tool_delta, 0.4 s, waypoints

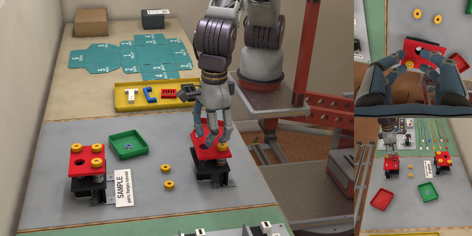R 84 557 892, 0 100 1, -39 -1 92, 30, tips 18 -23 146, 18 23 147, -18 23 147, -18 -22 146. Camera 1502, 0 50 87, 100 0 0

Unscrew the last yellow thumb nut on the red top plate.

R457482520500500552499t500500500i500500500m500500500r500500500
